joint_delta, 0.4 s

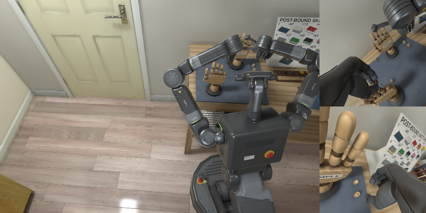R joints 149 41 -103 101 -97 108 -76, 578 -252 907, 1 0 -100, 60 -80 0, 28, tips 15 25 125, 21 68 125, 4 68 126, -13 69 122, -28 72 109. L joints 149 23 -68 97 97 -100 59, 465 16 1047, 0 0 -100, -93 36 0, 8, tips 14 -34 125, 21 -59 127, 4 -56 125, -13 -73 122, -28 -75 109. Torso joints 63. Base. Camera -347 490 1917, 56 -6 -83, -16 -99 -4

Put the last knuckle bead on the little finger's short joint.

R500500500500500500500501t500500500m500500500r500500500l500500500 L489507499520495507510492t500494498i500504499m500503499r500500500l500500500 B500500500
